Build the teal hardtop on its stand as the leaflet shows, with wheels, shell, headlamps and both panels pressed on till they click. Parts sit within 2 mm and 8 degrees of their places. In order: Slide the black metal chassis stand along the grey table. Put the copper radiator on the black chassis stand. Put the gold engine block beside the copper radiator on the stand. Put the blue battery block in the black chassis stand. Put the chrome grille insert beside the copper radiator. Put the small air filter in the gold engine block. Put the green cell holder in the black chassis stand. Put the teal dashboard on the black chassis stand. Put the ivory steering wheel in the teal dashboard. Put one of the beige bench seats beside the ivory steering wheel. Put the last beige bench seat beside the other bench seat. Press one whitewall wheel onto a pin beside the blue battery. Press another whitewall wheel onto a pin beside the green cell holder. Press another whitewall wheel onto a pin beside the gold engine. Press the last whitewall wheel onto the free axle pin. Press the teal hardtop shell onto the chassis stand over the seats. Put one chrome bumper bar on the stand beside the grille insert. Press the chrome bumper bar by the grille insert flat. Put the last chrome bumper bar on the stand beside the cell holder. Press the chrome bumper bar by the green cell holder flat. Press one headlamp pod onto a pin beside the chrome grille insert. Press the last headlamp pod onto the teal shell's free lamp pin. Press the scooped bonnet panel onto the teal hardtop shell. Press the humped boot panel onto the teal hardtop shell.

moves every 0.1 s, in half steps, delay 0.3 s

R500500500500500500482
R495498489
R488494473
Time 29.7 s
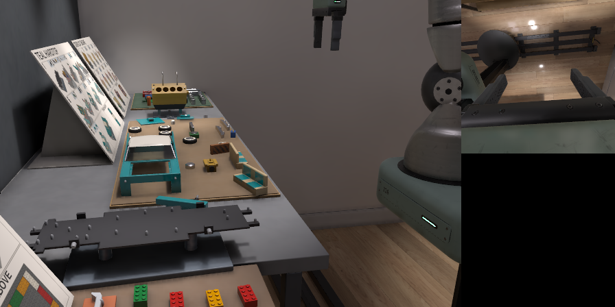C517 R566515541500600500484500599110e593433458

R478496451
R470504432
R464514413
R457522397500498500500
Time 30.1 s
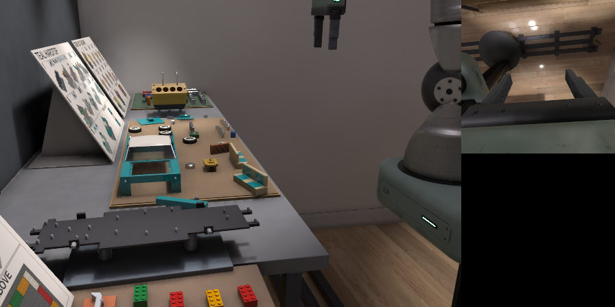C517 R563514535500600500484500599092e596432454

R451528388
R452530386
R452530386
R453528387
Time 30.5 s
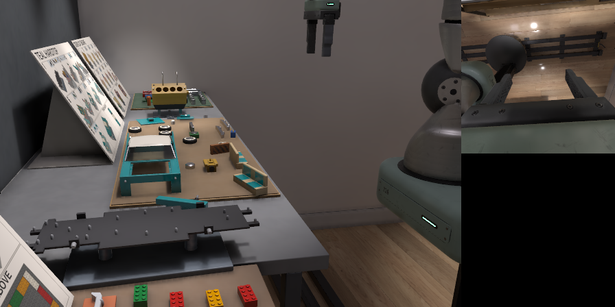C517 R554519513500600501483499599092e606431445

R451528388498498501500
R450530386
R452530386
R452530386
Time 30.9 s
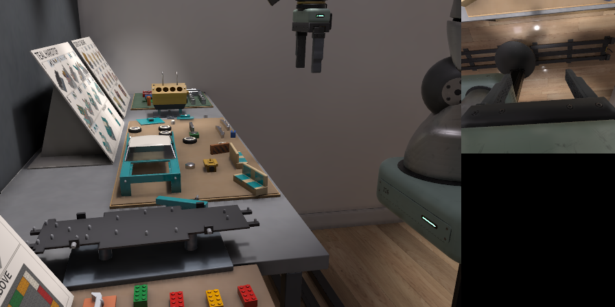C517 R543525488500600501482499598092e612431441

R450530386
R450530386497498499500
R450530386
R448530387
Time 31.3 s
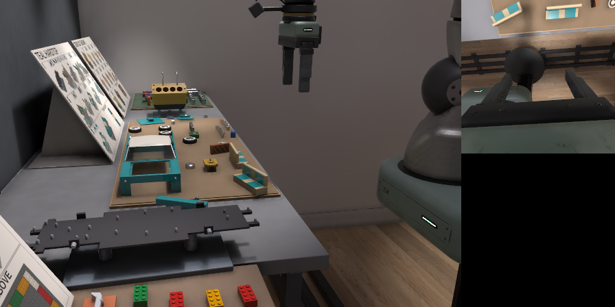C517 R531533460500600501482499598092e609431441

R447528385
R449530385498498501500
R450530386
R447530385
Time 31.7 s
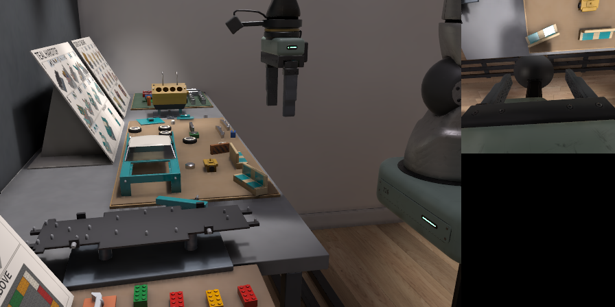C517 R521539438501600501481500598092e597431441

R448530387
R452532390
R457530403
R464528422499498503500
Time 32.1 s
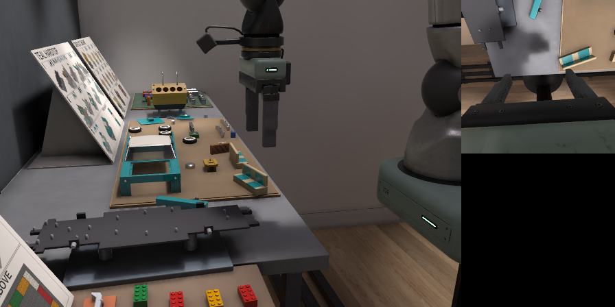C517 R510545413501600500480500598092e579434438

R473526444
R483526462
R489520481
R495508493
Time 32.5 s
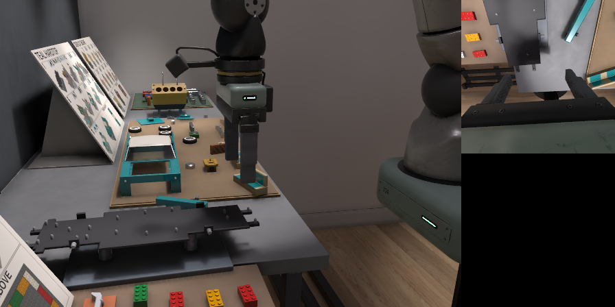C517 R502552395500600500480500598092e565440432

hold
hold
R499502498
R495512493
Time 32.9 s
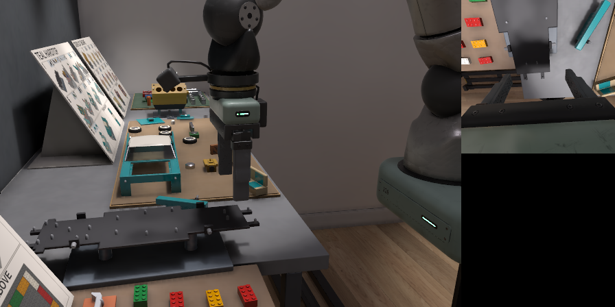C517 R501554392500600500480500598092e563441431

R490522487
R488528483
R489528485
R494526492e475514498
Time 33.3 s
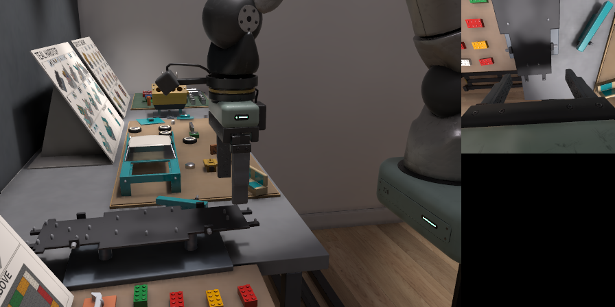C517 R500557391500600500480500598092e560442430

R498524496
R500524500
R500522500
R501518502
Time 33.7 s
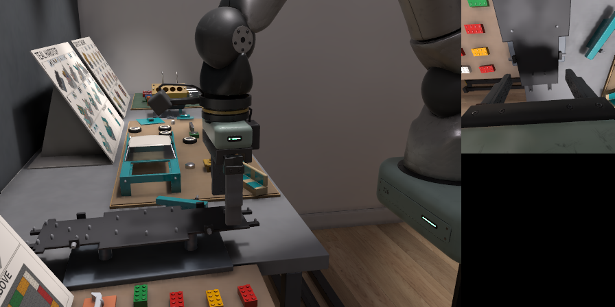C517 R498563389500600500480500598092e555445429

R501512502
R500506500
hold
hold
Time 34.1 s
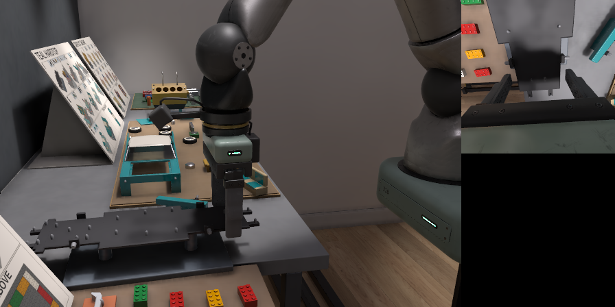C517 R498567389500600500480500598092e553447428

R500500500500500500460
R500500500500500500460
R500500500500500500460
R500500500499500498490
R502500499499500498490
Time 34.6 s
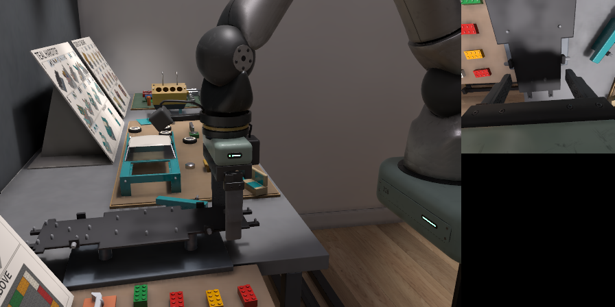C517 R498567389500600500480500598074e553447428

R504500500500500500490
R509500500500502500500
R518500501500504500500
R527500501499506498500
R534500503501508497500
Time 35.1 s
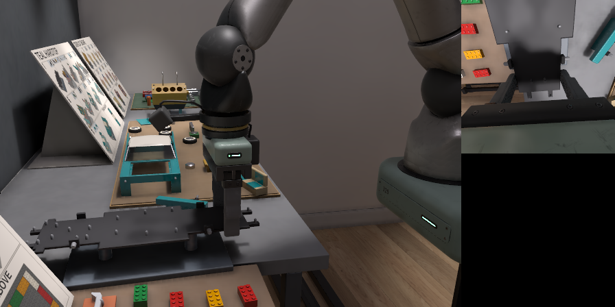C517 R499567389499600500480500598074e553447428

R537500504501508497500
R544500505501508497500
R545500504501510497500
R547500503501512497500
